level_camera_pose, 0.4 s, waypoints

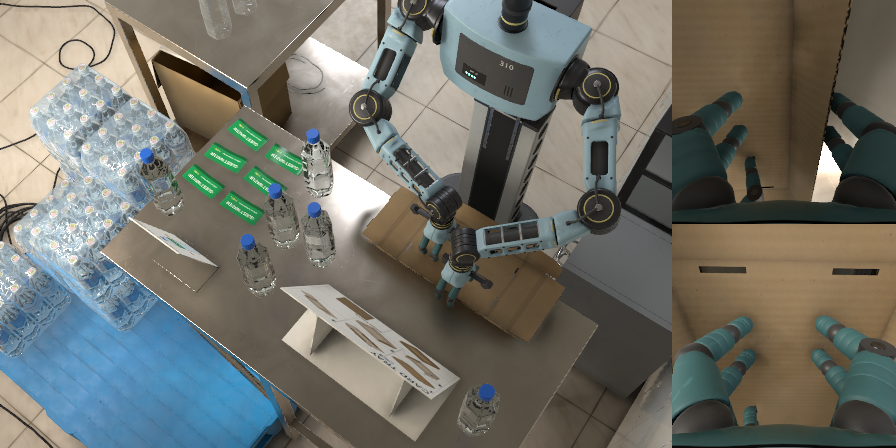R 183 1823 901, 0 100 0, 59 0 80, 56, tips 18 -36 131, 19 36 131, -19 36 131, -19 -37 131. L 217 1801 767, -2 100 -3, -62 -4 -78, 75, tips 19 46 131, 19 -46 131, -19 -46 131, -19 46 131. Base. Camera 1840, -4 88 47, 100 5 0
R546956475500600500559500580056t500500500i500500500m500500500r500500500 L554950442498600497438496422075t500500500i500500500m500500500r500500500 B500500500

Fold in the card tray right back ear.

R546958475500600500560500580056t501500500i500500501m500502501r500498500 L555950443496600494439493421076t500501500r500501500
